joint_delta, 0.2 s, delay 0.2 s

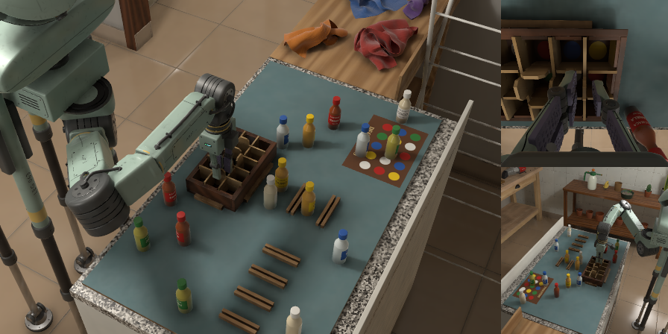R joints 51 107 -70 137 116 -91 88, 508 113 84, 1 0 -100, 0 -100 0, 20. Torso joints 613. Base. Camera 1096 -781 1273, -33 58 -74, 87 49 0

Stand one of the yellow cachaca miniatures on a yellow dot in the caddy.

R496522555458551463456500 B500500500
